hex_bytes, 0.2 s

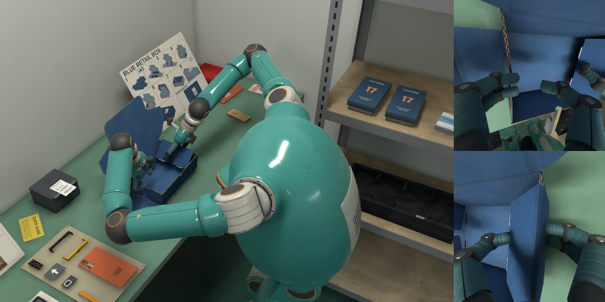R -216 1150 1386, -48 88 -2, 38 23 89, 48, tips 0 -35 128, 12 30 131, -12 31 131. L -286 1124 1224, 18 93 33, 47 -37 80, 30, tips 0 25 130, 12 -22 130, -12 -23 130. Base. Camera 1201, 0 63 78, 100 1 0

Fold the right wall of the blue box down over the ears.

8067E87DC86B7DC7F3A0E8007F18038008008008008008007FC87484080781E808BC08008008008007F38038007F27FD800800800
